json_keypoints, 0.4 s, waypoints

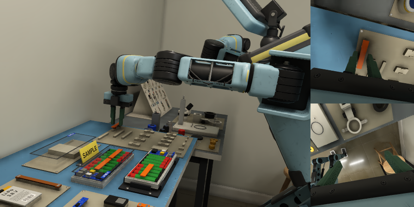R 305 -546 205, 0 0 -100, 0 -100 0, 110. L 670 132 31, 0 0 -100, -99 -14 0, 24. Base. Camera 80 1151 341, 38 -91 -18, -91 -40 9
{"right": {"points": [304.8, -545.7, 324.9, 304.8, -480.7, 204.9, 304.7, -610.7, 204.9]}, "left": {"points": [669.9, 132.8, 151.4, 647.9, 129.2, 31.4, 691.5, 135.3, 31.3]}, "base": [0.0, 0.0, 0.000]}

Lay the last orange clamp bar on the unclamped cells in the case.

{"left": {"points": [669.8, 131.7, 150.1, 656.3, 130.3, 30.1, 683.0, 134.0, 30.1]}, "base": [0.1, 0.0, 0.000]}
